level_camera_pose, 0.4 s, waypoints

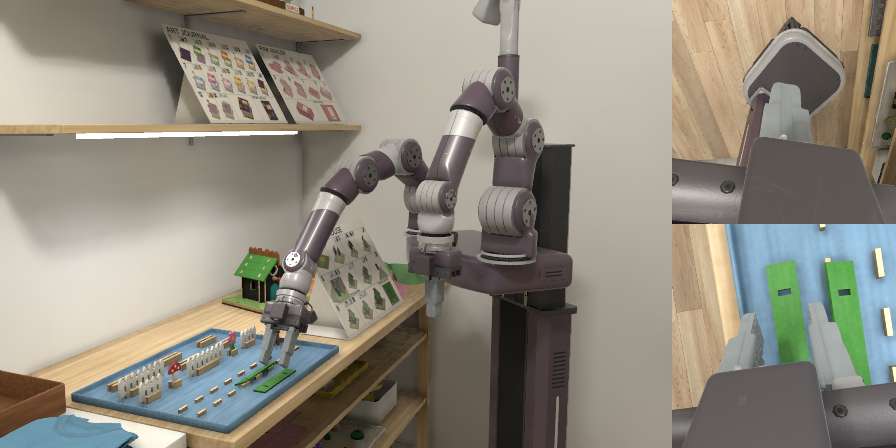R -136 495 1412, -23 82 -53, -91 1 41, 38. L 192 357 1305, 0 100 0, -75 0 66, 0. Base. Camera 550, 0 14 99, 100 1 0
R466624603477582447409501541038 L548589576500600500425500566000 B500500500

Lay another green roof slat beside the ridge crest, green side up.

R464632600476582447409499541038
